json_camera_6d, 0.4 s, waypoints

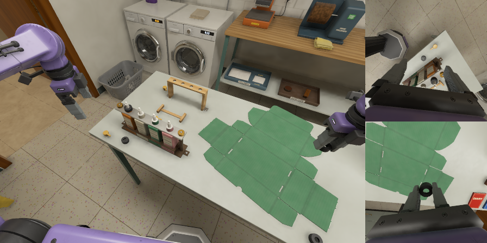R 445 74 494, 1 62 78, 98 14 -13, 32. L -343 -58 550, 0 63 78, -18 -77 62, 93. Base. Camera 649, 0 -63 -78
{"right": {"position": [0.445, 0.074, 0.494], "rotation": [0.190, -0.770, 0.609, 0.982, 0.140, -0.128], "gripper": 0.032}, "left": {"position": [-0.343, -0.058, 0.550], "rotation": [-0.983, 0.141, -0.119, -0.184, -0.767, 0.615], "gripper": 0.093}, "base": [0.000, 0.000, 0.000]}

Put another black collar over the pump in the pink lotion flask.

{"right": {"position": [0.307, 0.038, 0.507], "rotation": [-0.576, -0.641, 0.507, 0.817, -0.452, 0.357], "gripper": 0.022}, "left": {"position": [-0.343, -0.058, 0.550], "rotation": [-0.983, 0.142, -0.118, -0.184, -0.766, 0.615], "gripper": 0.093}, "base": [0.000, 0.000, 0.000]}
